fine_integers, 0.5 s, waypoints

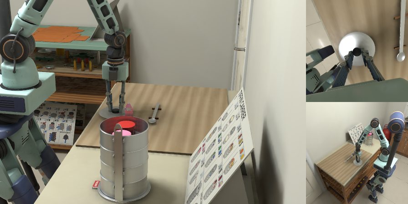R 352 157 892, -1 0 -100, 100 3 -1, 30. Base. Camera 748 -1457 1552, -14 92 -36, 99 16 2
35223,15679,89235,-21905,-22473,70,3015,0,0,0

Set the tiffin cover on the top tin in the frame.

35248,13640,96059,-21902,-22467,81,2152,-13,0,-3
